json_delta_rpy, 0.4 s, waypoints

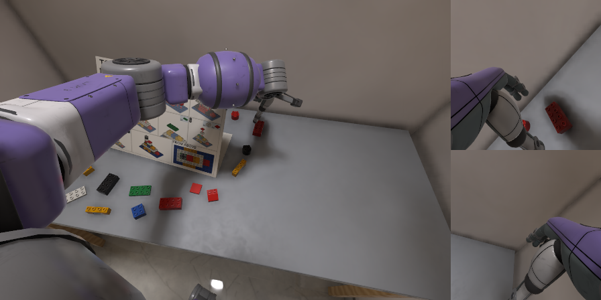R 494 -192 599, 0 0 -100, 100 0 0, 96, tips 15 -12 123, 21 106 124, 4 106 125, -13 107 122. L 628 194 119, -5 20 -98, -98 -20 1, 80, tips 15 1 124, 24 -94 125, 6 -95 125, -10 -41 66. Base. Head 30 55. Camera 128 36 612, 50 29 -82, 50 -87 0

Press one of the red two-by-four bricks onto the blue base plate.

{"right": {"position": {"x": -1.0, "y": 0.0, "z": -0.2}, "rotation": {"roll": -0.1, "pitch": 0.1, "yaw": -0.1}}, "left": {"position": {"x": 18.4, "y": -7.8, "z": -62.0}, "rotation": {"roll": 1.1, "pitch": -0.4, "yaw": 0.9}, "thumb": {"thumb_x": 0.1, "thumb_y": 0.2, "thumb_z": 0.0}, "index": {"index_x": 0.1, "index_y": -0.1, "index_z": 0.0}, "middle": {"middle_x": 0.0, "middle_y": 0.2, "middle_z": 0.0}, "ring": {"ring_x": -0.1, "ring_y": 0.6, "ring_z": 0.1}}, "base": {"forward": 0.3, "left": -0.4, "turn_left": 0.0}}
